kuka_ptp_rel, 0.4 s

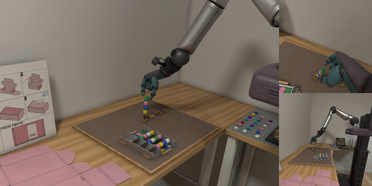R joints 12 63 20 98 24 -20 -22, 612 67 140, 3 20 -98, 99 -15 0, 21, tips 15 22 124, 15 72 125, 6 43 73, -10 40 64, -21 39 59. Torso joints 882. Base. Camera -160 971 593, 63 -69 -35, -71 -69 9

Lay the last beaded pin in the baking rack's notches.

PTP_REL {A1 -26.73, A2 -0.03, A3 -25.44, A4 -2.56, A5 27.43, A6 5.76, A7 -14.00}
GRIP(20.6)
